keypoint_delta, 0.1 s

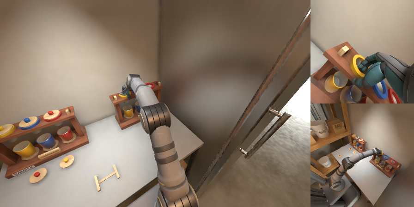R -193 463 669, -8 99 14, -54 -16 83, 32, tips 13 16 104, 20 60 106, 5 61 105. Base. Camera 710, 0 62 78, 100 0 0

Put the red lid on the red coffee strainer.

R500483499497500504502501496t500501500m500499500 B500500500
